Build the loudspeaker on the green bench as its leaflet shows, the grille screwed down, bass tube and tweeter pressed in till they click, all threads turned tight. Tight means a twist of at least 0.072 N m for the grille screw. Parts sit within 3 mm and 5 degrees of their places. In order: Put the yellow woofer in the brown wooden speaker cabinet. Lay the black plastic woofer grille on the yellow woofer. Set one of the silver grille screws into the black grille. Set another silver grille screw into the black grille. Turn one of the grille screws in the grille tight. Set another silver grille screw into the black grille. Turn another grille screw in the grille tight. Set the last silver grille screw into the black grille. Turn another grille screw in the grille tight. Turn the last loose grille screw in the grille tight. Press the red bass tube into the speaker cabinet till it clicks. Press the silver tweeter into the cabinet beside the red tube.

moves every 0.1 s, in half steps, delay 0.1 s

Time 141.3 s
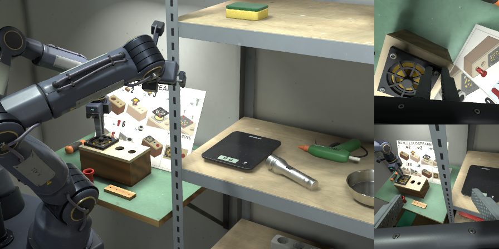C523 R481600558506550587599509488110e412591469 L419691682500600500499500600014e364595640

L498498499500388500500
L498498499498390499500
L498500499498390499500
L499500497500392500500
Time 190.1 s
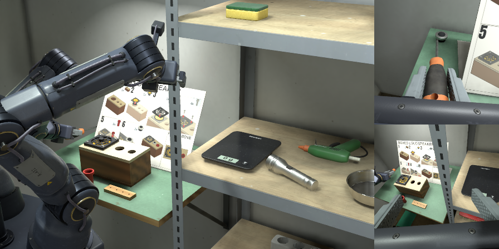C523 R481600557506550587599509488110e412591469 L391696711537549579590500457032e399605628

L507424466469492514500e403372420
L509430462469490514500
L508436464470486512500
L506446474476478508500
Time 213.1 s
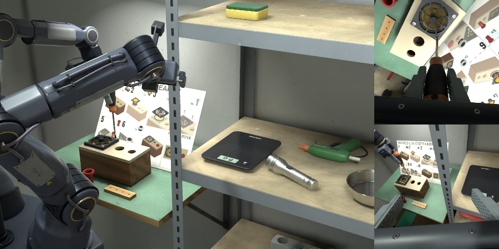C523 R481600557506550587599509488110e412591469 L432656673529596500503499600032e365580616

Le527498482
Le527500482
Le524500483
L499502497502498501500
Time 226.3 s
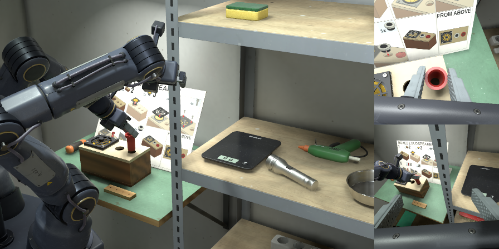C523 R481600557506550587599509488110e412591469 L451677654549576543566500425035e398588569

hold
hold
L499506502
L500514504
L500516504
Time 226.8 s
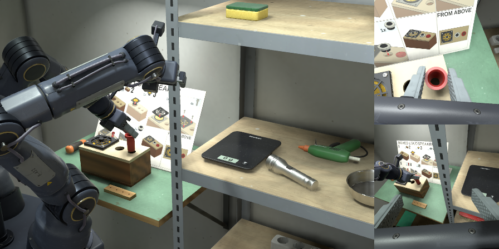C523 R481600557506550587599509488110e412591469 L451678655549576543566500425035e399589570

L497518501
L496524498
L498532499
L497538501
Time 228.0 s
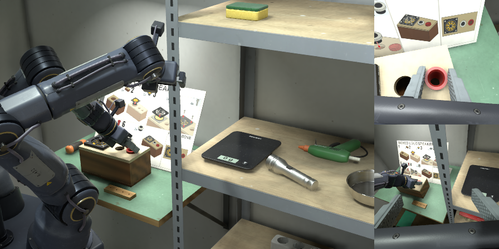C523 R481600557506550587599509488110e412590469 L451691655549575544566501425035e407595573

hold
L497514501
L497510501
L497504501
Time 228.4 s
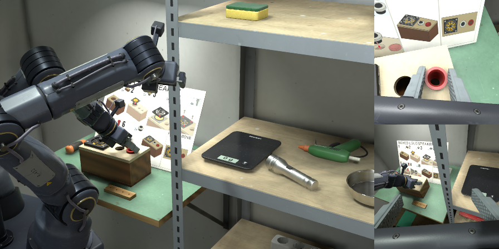C523 R481600557506550587599509488110e412591469 L451691655549575544566501425035e407595573

L497500501
L497498501
hold
hold
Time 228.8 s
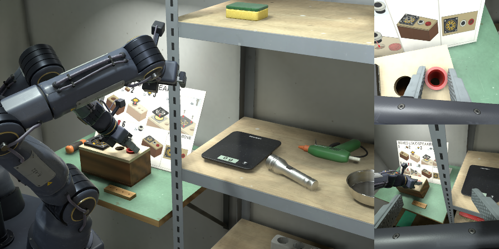C523 R481600557506550587599509488110e412591469 L451691655548576544566501425035e406594574

L497498501497500501511
hold
L497498501500500500500
hold
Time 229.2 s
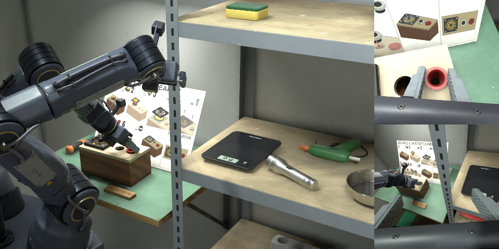C523 R481600557506550587599509488110e412591469 L451691655548576543566501425035e406594574

hold
hold
L498498499
L496488498
L491476500
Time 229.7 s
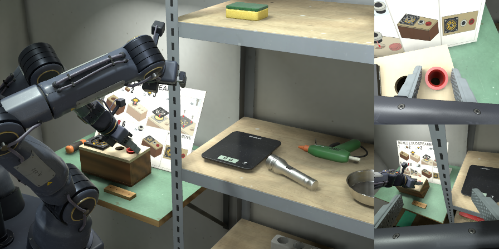C523 R481600557506550587599509488110e412591469 L451691655548576543566501425046e404593575

L476462513501502498500e471474506
L459448529501502498509e460468514
L446442543501502498500e453464524
L437440554502502496500
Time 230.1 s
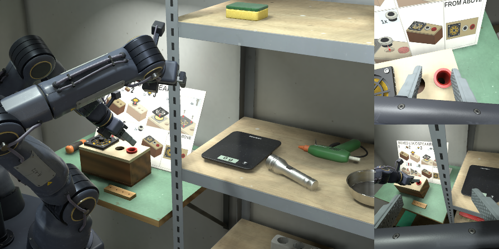C523 R481600557506550587599509488110e412591469 L443680660549576543565501424051e396586578

L435450562
L434458573501502498500
L441478582504502497500e481492562
L445494591
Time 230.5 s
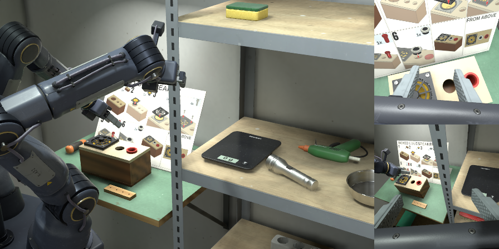C523 R481600557506550587599509488110e412591469 L430671676552574543564500423055e388581589

L445498591501502498500
L443492588502502496500
L437490585
L436490583502502496500e489516570
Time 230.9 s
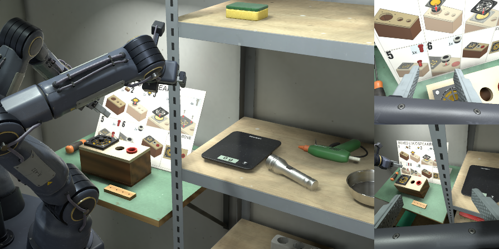C523 R481600557506550587599509488110e412591469 L419671693553573543563500422055e386583606

L440494584504502497500e491524571
L443500588504502497500e491530575
L448510590
L458522588502502496500
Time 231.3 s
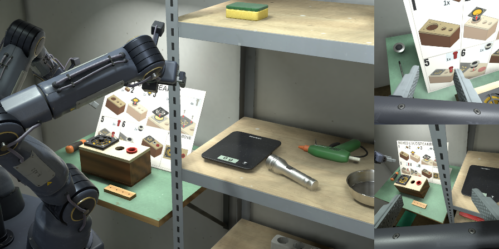C523 R481599557506550587599509488110e412591469 L405671714555571543561500421055e384590622

L474544583
L492562576504500497500
L505570578504500497500
L513566575502502496500
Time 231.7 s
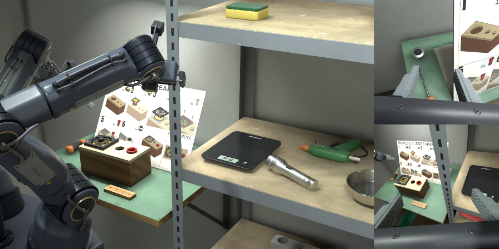C523 R481600558506550587599509488110e412591469 L402681730557570543561500420055e383604639

L524566576502502496500
L533564571504500497500
L537560562504500497500
L536550550504500497500
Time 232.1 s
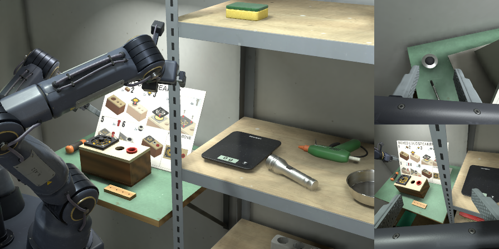C523 R481600558506550587599509488110e412591469 L408696746559569543559500420055e383623652

L527536535
L519520520
L509506509
L504500502
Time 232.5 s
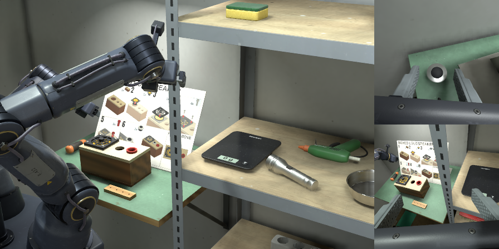C523 R481600558506550587599509488110e412591469 L413703753559568543559500419055e383632656

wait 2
L501498498
hold
L502498496
L502498496
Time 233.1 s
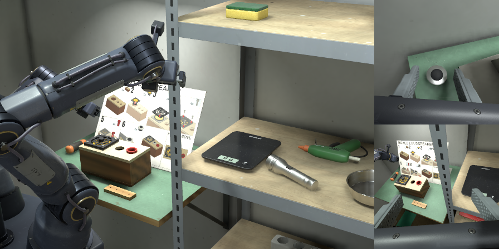C523 R481600558506550587599509488110e412591469 L413703753559567544559500420055e383632656

hold
hold
L503506499501500498500
L507516503
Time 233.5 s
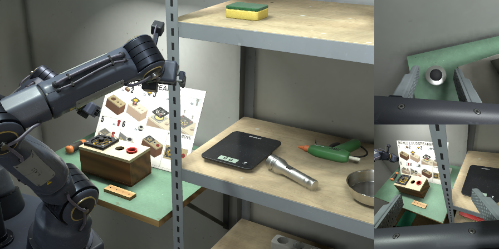C523 R481600558506550587599509488110e412591469 L413703753560567544559500420055e383632656

L512528508
L514536509
L511532505
L505522503
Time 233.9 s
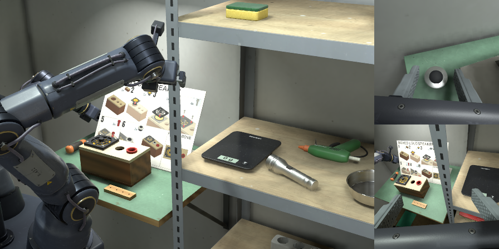C523 R481600558506550587599509488110e412591469 L416710755560567544559500419055e383639658

L502510501
hold
hold
L499496497501498498475
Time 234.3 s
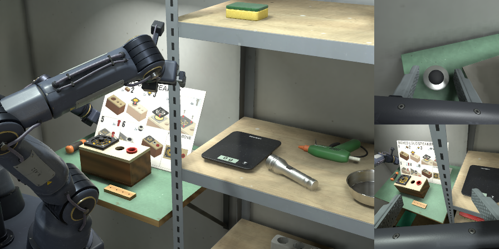C523 R481600558506550587599509488110e412591469 L416712755560567544559500420055e383641658

hold
L500498500500500500500
hold
hold
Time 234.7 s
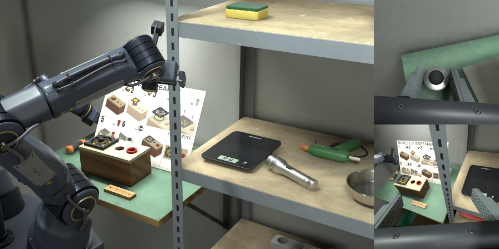C523 R481600557506550587599509488110e412591469 L417712755560566544560499420040e383640658

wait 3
L495488496
L493476492
L484456477500502500500
L472444460500504500500
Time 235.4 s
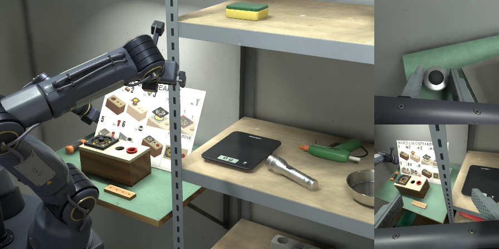C523 R481600558506550587599509488110e412591469 L416709754560567544560500420040e383635656

L464434445500506500500e505418467
L460430435499506502500
L463430429499506502500
L467426425500508500500
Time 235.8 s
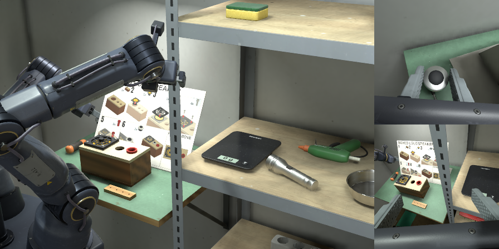C523 R481600558506550587599509488110e412591469 L408695742561567543557500418040e383616648

L479428423500508500500
L491428422500508500500
L507434417498508499500
L518446411497506501500
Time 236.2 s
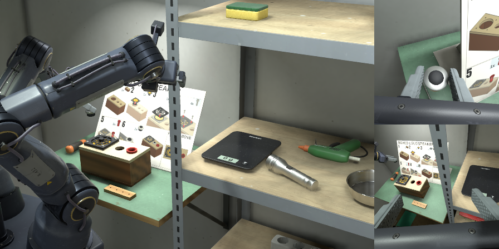C523 R481600558506550587599509488110e412591469 L404680726563566540553501415040e381598635

L534466405499506502500e504444427
L544484403500508500500e506456432
L551496407500508500500e505464438
L555498409500508500500e502468441
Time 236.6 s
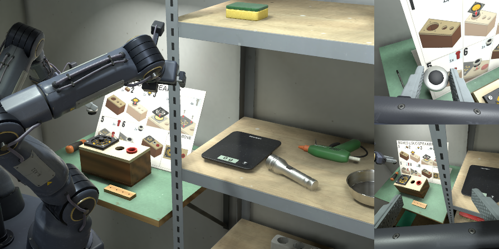C523 R481600557506550587599509488110e412591469 L412674706565567536549500413040e381588620

L554496406500508500500e498468439
L550490404498508499500e492468438
L546488404498506499500e485470438
L544492408500506500500e484476441
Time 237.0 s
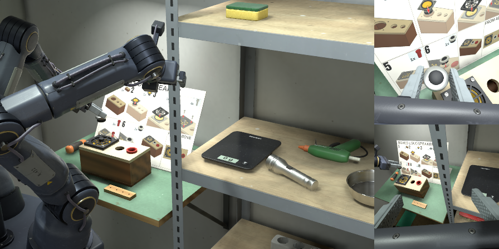C523 R481600557506550587599509488110e412591469 L424673686567567533544500410040e380581607

L548512414500508500500e501488456
L555532422500508500500e524502474
L551546436500508500500e538512485
L539546446500508500500e543518489
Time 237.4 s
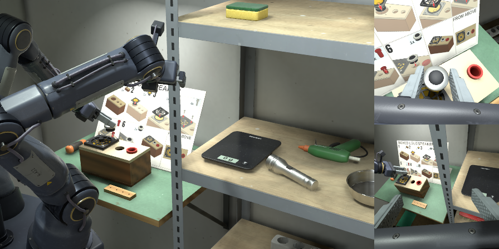C523 R481600557506550587599509488110e412591469 L436679667569567529539500408040e383580600

L524536463
L513522477
L505510489
hold
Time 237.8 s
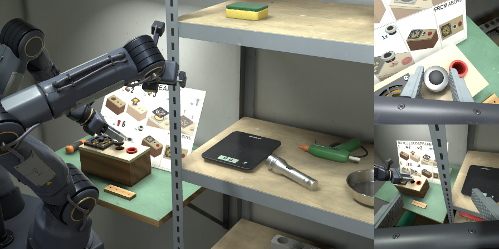C523 R481600557506550587599509488110e412591469 L440684661569567528537500407040e389583598

hold
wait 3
L497500501
hold
hold
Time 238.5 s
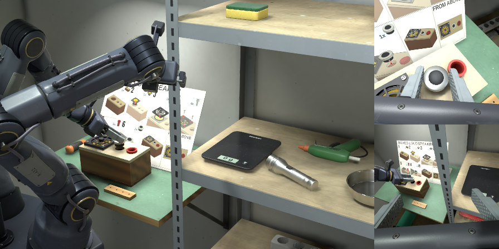C523 R481600557506550587599509488110e412591469 L440684661569567528537500407040e389583599

L498498499
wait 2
L498506499499502497500
L498514499
L497518501
